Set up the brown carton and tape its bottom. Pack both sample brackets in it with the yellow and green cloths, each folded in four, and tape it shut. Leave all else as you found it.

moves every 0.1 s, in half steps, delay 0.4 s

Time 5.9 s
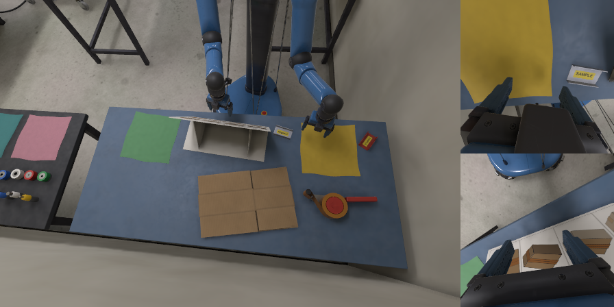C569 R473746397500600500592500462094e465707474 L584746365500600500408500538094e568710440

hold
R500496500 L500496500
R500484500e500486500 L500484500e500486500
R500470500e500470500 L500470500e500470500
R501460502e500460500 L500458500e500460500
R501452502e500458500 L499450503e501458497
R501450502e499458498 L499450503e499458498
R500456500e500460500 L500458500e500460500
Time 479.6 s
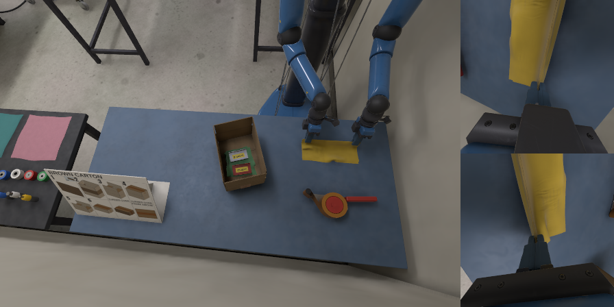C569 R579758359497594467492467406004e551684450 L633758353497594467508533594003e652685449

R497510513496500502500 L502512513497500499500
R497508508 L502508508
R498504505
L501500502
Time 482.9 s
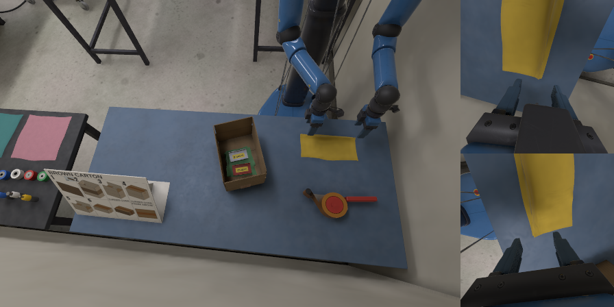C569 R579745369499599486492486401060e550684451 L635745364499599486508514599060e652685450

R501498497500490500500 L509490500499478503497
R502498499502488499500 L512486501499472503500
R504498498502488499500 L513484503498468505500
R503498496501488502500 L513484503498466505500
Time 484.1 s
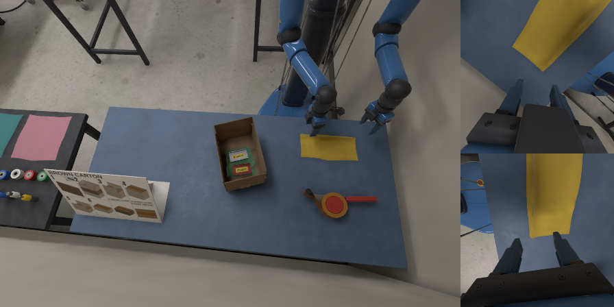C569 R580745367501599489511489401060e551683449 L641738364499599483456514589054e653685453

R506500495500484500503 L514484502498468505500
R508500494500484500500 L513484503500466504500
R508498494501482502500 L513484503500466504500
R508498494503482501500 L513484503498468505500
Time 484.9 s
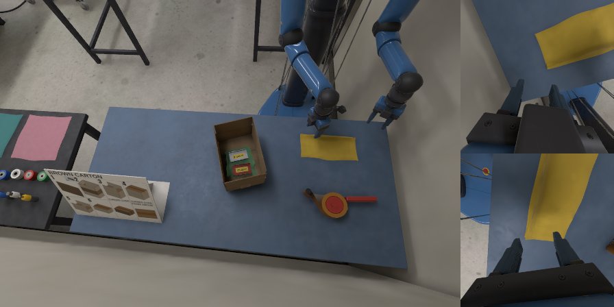C569 R583744365503600491535490407063e552683445 L647731365500598481417510554051e653685454

R508500494503482501500 L513484503498466505500
R508500494501482502500 L513484504499468507500
R510500493500482500503 L513486504499468507500
R513498494500482500500 L513486504496468506500
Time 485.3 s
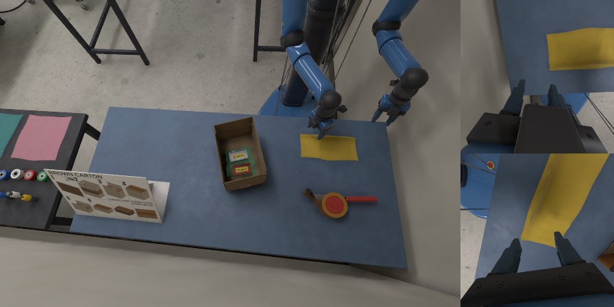C569 R585744363504600492547492412064e554682442 L650727365500598480405507532046e653685456

R513498494501482502504 L512486505496468506496
R513500494501482502500 L512486505498468505500
R513500494501482502505 L513486507499468507495
R514500493503480501500 L513486507497468508500
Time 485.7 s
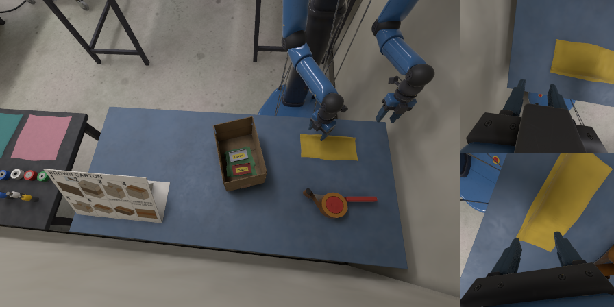C569 R586744361504600494558493419064e555681440 L653724366500598479400502509046e653685456

R514500493503480501500 L512488505496466506500
R514498493500482500500 L512488505498466505500
R514500493500482500500 L513486507499468507500
R514500493501480502500 L513486507499468507500
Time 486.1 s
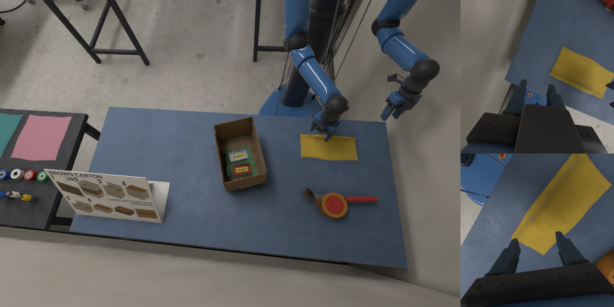C569 R590744360504600496571494429069e557680437 L656721367501597477402496481041e653685457

R514500493501480502503 L511488508498468505496
R513500494501482502500 L512488505496468506500
R514500493501482502500 L512486505497468508495
R514500493500482500500 L511486508497468508500
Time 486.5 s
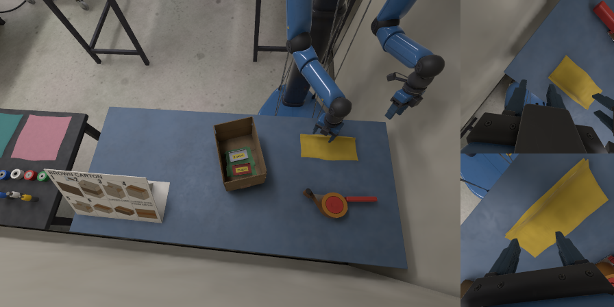C569 R593744358504600497580495441069e559679433 L659718369502597476410491456041e652685459

R514500493500482500500 L511488508496468506500
R514498493501482502500 L511488508496468506500
R514498493501484502500 L512488510497468508500
R513500496501484502500 L510490511497468508500
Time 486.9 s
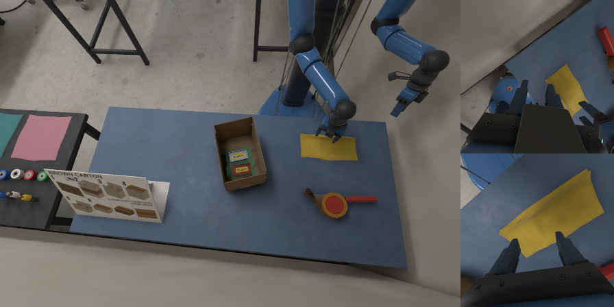C569 R596745356503600498588497453071e561677430 L661715370502597475425485436036e652685460

R513500494498484501500 L509490509497468508496
R513500494498484501500 L511488508497468508500
R515500495501484502500 L511488508497468508495
R515500495501484502500 L511488508496468506500
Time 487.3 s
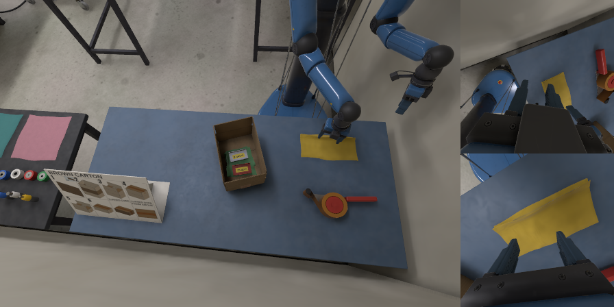C569 R599745355502600499594498465072e563675427 L664713372503596474444480419036e652685461

R514500493501484502500 L511488508498468505500
R513500494501486502500 L509490509499470507500
R511500495500488500500 L508492507498476505500
R505500497500492500500 L505494506497484504500
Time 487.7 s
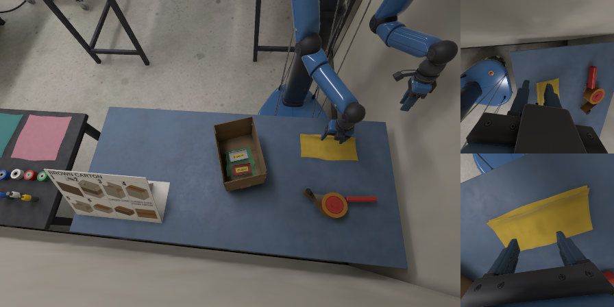C569 R602745353501600499597499477072e565673424 L666710374504596472468475409031e651684462

R504500498500494500500 L502496504499490503500
L501498502
L500498500500498500500
L500500500
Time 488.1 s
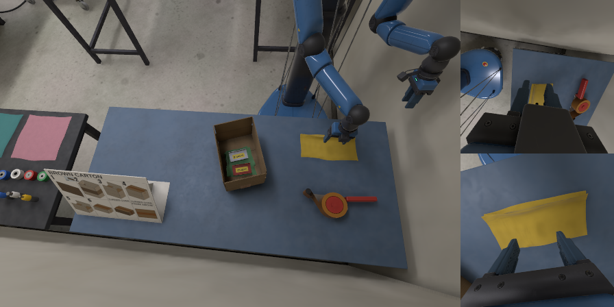C569 R605745352500600500599500488072e568671422 L668708375505596472488473404031e651684463

hold
hold
hold
R501504502 L500504500
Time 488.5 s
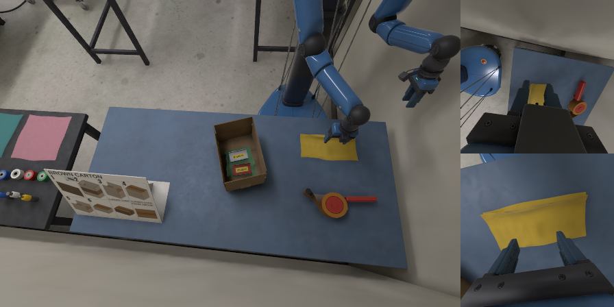C569 R605745351500600500599500490072e568671421 L669708376506596472492473404031e651684463

R501516502e500518500 L500516500e500518500
R500532500e500536500 L500532500e500536500
R500544500e500542500 L500544500e500542500
R499548498e501538497 L500548500e499540503
R500544500e501538497 L500546500e499540503
R500534500e500540500 L500536500e499540498
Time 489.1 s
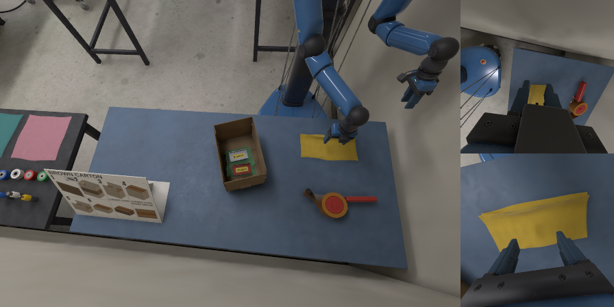C569 R605748352500600500599500490072e568672421 L669711376506596472492473404031e651686464

R500520500e499536503 L500520500e502536495
hold
hold
hold
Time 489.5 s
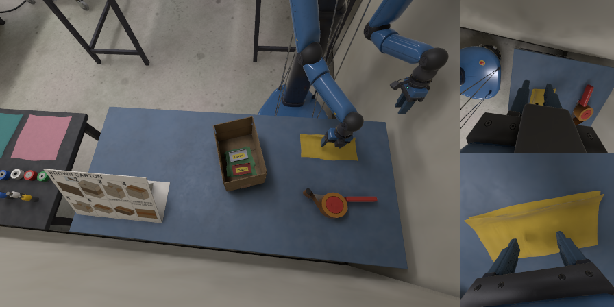C569 R605758352500600500599500490072e568681421 L669721375506596472492473404031e651695464

hold
hold
R500506500
R502512499
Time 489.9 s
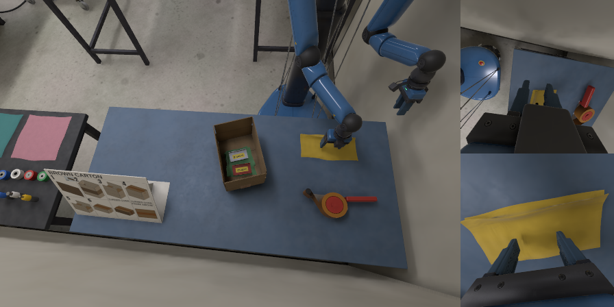C569 R605760351500600500599500490072e568686421 L669723375506596472492473404031e651699463

R501518497
R501522497
R500520500
R500514500
R501508497
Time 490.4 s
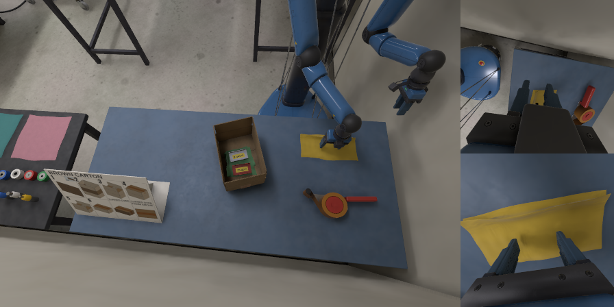C569 R605761351500600500599500490072e568686421 L669723375506596472492473404031e651699463

R500504500
R500502500
hold
hold
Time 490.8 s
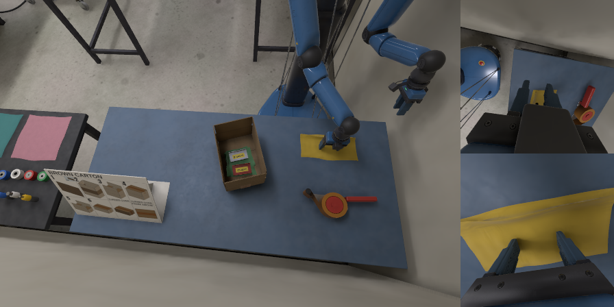C569 R605765351500600500599500490072e569685419 L669723375506596472492473404031e651699463

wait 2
R500504500
hold
R500506500
L500500500
hold
R500504500
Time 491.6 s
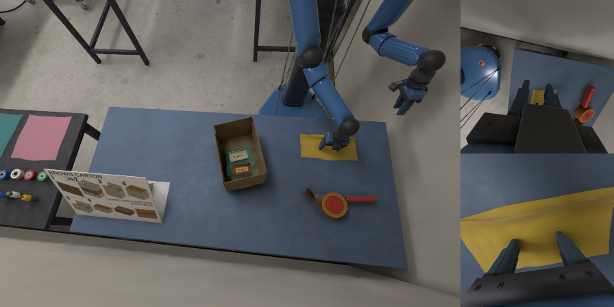C569 R605766351500600500599500490072e569684419 L669723376506596472492473404031e651699463

hold
R500506500500500500490
R500506500500500500490
R498506501500500500490
R500504500
R500504500500500500490
R499506503
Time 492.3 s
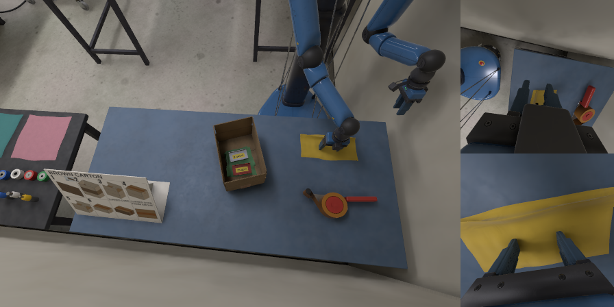C569 R605766351500600500599500490072e570684418 L669723376506596472492473404031e651699463

R499506503
hold
R499506503500500500490
R499506503500500500490
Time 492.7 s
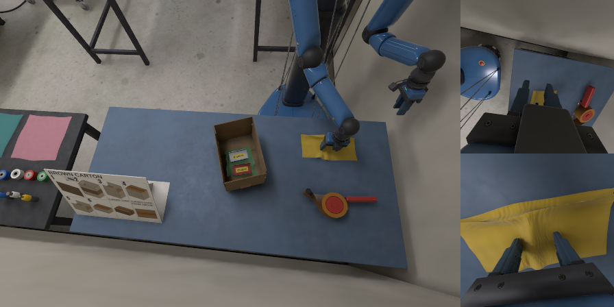C569 R605766351500600500599500490059e570684418 L669723376506596472492473404031e651699463

R498506501502500499497
hold
R498506501500500500497
hold
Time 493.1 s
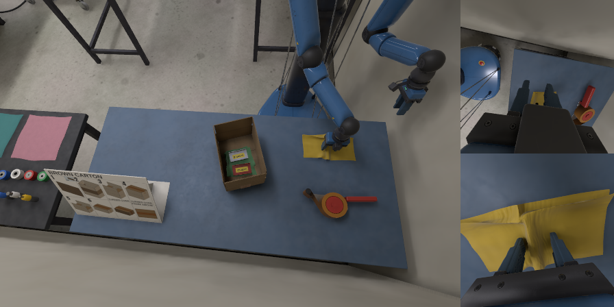C569 R606766351500600499599500490049e569684419 L669723376506596472492473404031e651699463

R501506502500500500490
R499506503500500500490
R499506503500500500497
hold
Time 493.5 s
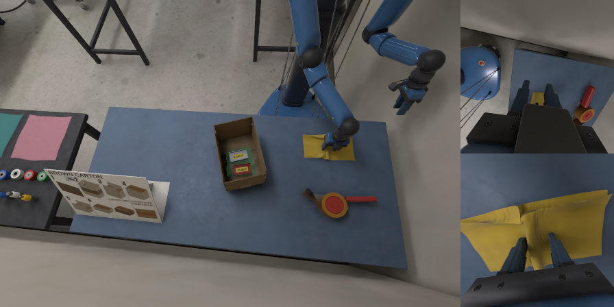C569 R605766351500600500599500490044e569684418 L669723376506596472492473404031e651699463

hold
hold
hold
hold
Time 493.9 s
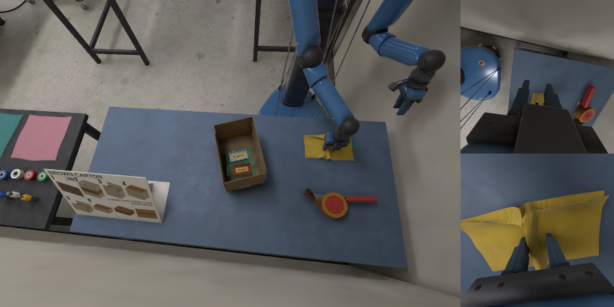C569 R606766351500600499599500489034e569684419 L669723376506596472492473404031e651699463

R498508501502500499490
R498506501502500499490
R499506503501500502494
hold
R499506503500500500500
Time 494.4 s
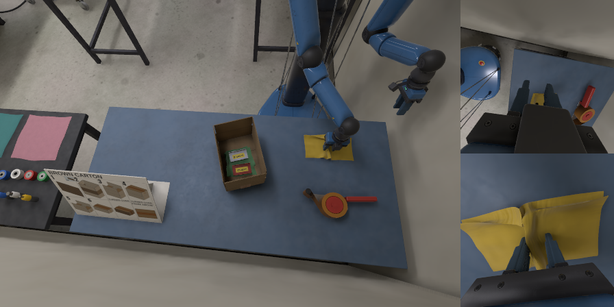C569 R606766351500600500599500490025e569684419 L669723376506596472492473404031e651699463

hold
hold
R498508501
R498506501500500500492
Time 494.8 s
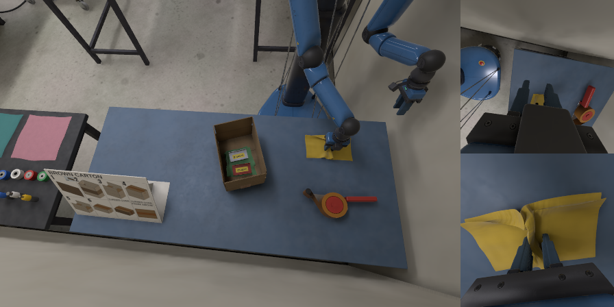C569 R606766351500600500599500489022e570684418 L669723376506596472492473404031e651699463

R498506501500500500492
R499506503502500499495
R499506503502500499495
R499508503501500502495
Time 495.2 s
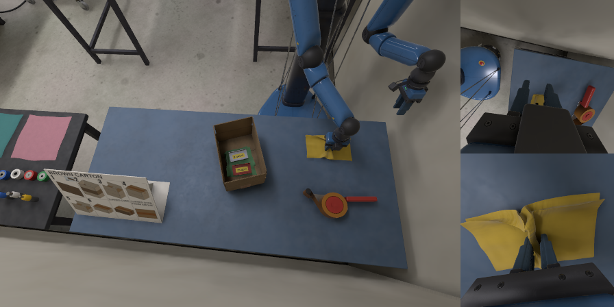C569 R606766351500600500599500489011e570684418 L669723376506596472492473404031e651699463

hold
R499506503
hold
hold
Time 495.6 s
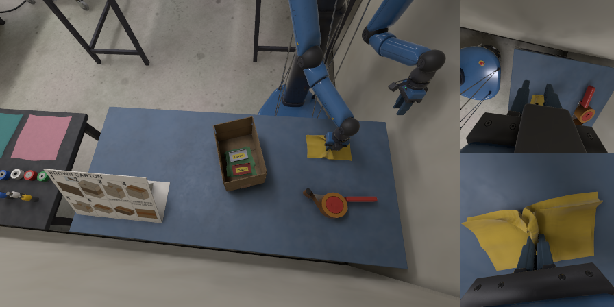C569 R606766351500600500599500489003e569684418 L669723376506596472492473404031e651699463

R499506503500500500490
hold
hold
hold
hold
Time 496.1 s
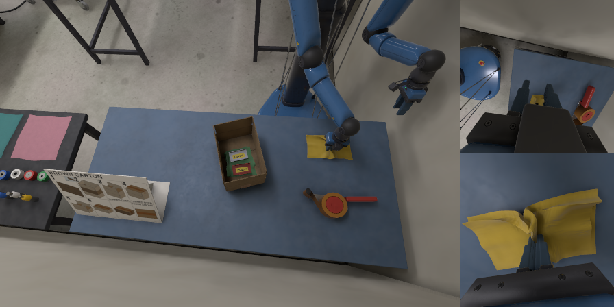C569 R606766351500600500599500489003e570684418 L669723376506596472492473404031e651699463

R498498501
R496496502
R498488501
R498478501
R498470501502498499500
R499464503
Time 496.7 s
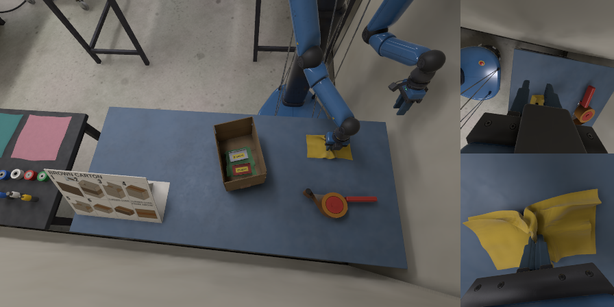C569 R605766351500600500599500489003e570684418 L669723376506596472492473404031e651699463

R498462501
R498462501
R498456501500502500500
R497452499
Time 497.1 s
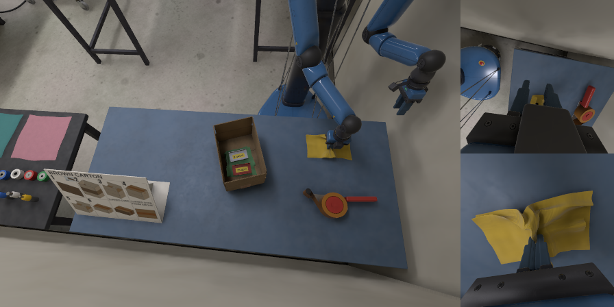C569 R605760351500600500600500490003e569685420 L669723376506596472492473404031e651699463

R497450499500502500500
R496448502
R496448502501502502500
R497450499
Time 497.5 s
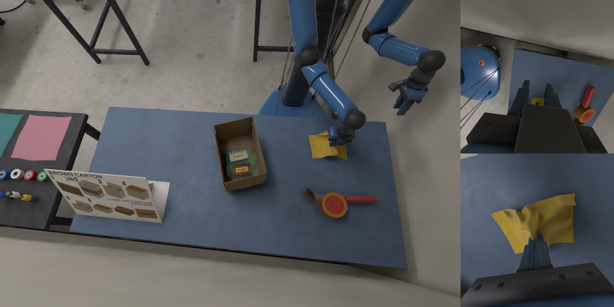C569 R605751351500600500599500489003e568686422 L669723375506596472492473404031e651699463

R497454499502502499500
R497460499
R497472499500502500500
R498482501
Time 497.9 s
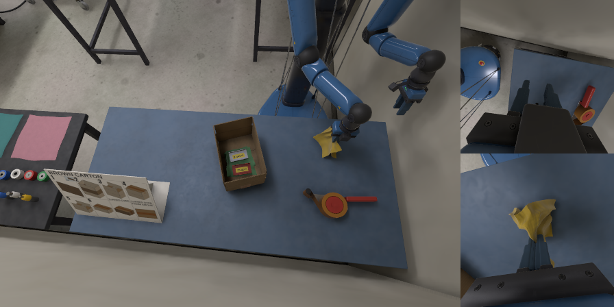C569 R604739351500600500599500488003e567687422 L669723376506596472492473404031e651699463

R500490500
hold
hold
hold
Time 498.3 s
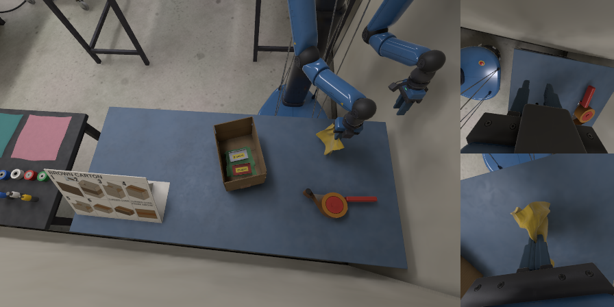C569 R603732351500600501599500487003e567686421 L669723376506596472492473404031e651699463

hold
hold
hold
hold
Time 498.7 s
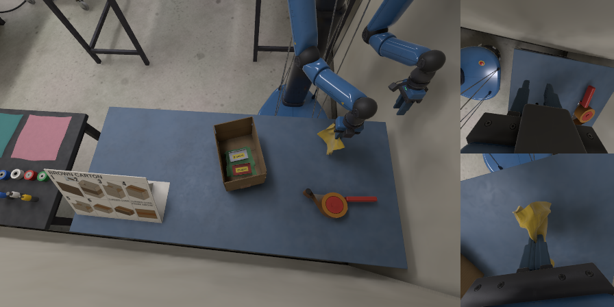C569 R603731351500600501599500486003e567686421 L669723376506596472492473404031e651699463

hold
hold
hold
hold
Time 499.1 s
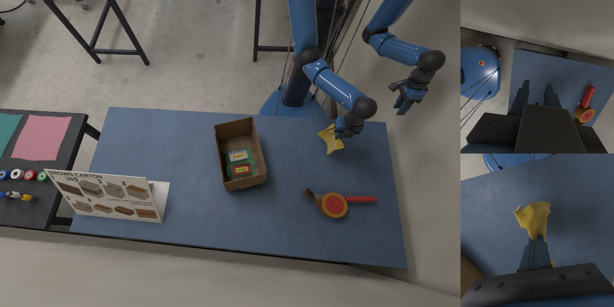C569 R603731351500600501599500486003e567686421 L669723376506596472492473404031e651699463

hold
hold
hold
hold
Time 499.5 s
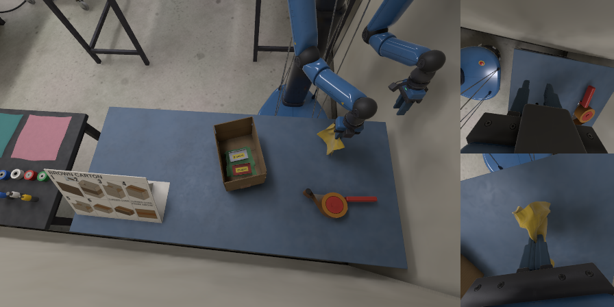C569 R603731351500600501599500486003e567686421 L669723376506596472492473404031e651699463

hold
hold
hold
hold
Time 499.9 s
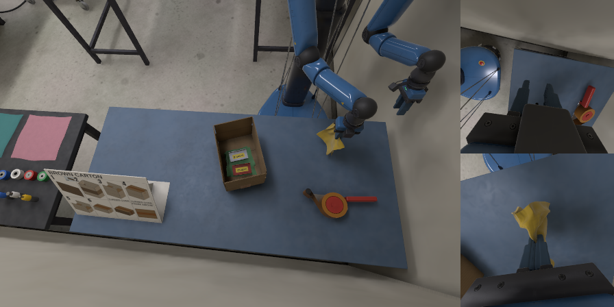C569 R603731351500600501599500486003e567686421 L669723376506596472492473404031e651699463

hold
hold
R504496500499502498500
R508490498498506496500
R515482495496510493500
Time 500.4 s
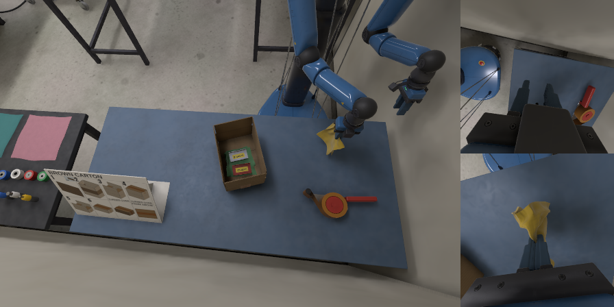C569 R603731351500600501599500486003e567686421 L669723376506596472492473404031e651699463

R523474493494514492500
R529468490493518490500
R530464489493520486500
R533462490493522486500
R533462490491522487500
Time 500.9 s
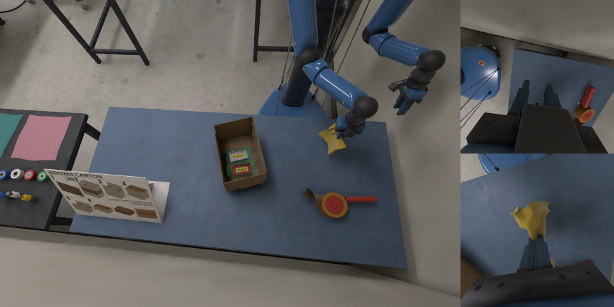C569 R605729350503600499598497482003e568686421 L669723376506596472492473404031e651699463

R533462490491520487500
R532462488493520486500
R532460488493522486500
R532460488491522487500
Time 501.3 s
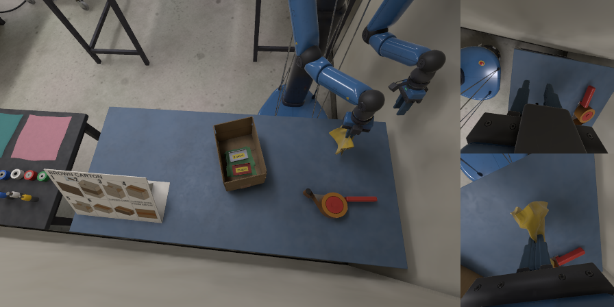C569 R611722348510599493595488470003e569685420 L669723376506596472492473404031e651699463

R532458488491522487500
R532456488491522487500
R530456489491522487500
R530456489493520486500
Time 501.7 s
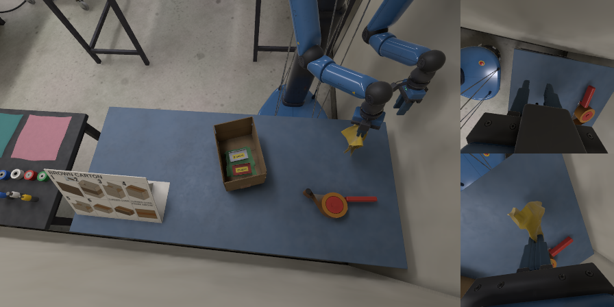C569 R619712345519597483585475454003e571684420 L669723376506596472492473404031e651699463

R532454488493520486500
R531452487491522487500
R531454487491522487500
R530456489491520487500
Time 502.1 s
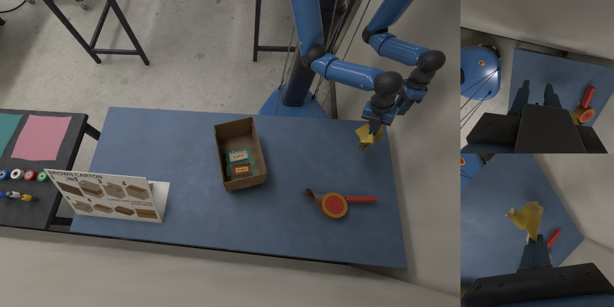C569 R626703342525593472573463443003e573683419 L669723376506596472492473404031e651699463

R526460489492518488500
R522464491495516489500
R515474495496512491500
R509484496496508496500
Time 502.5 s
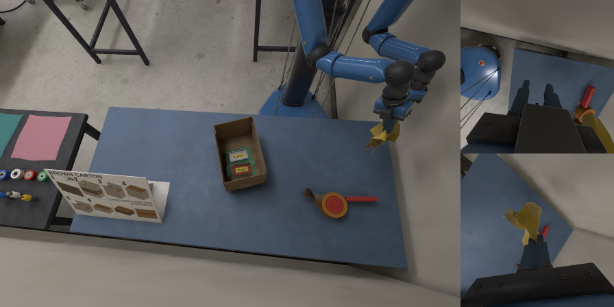C569 R633694339529589463561454436003e577681418 L669723376506596472492473404031e651699463

hold
R502498499
hold
hold
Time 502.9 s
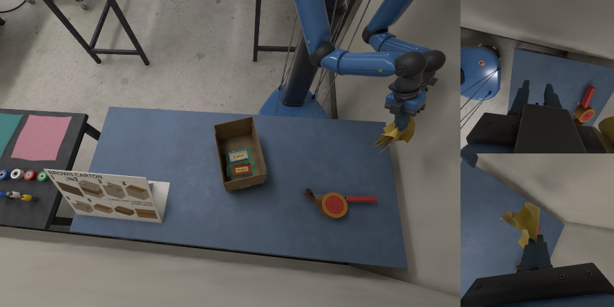C569 R638686337530584455548446431003e580679418 L669723376506596472492473404031e651699463

hold
hold
B502496497
B506488492
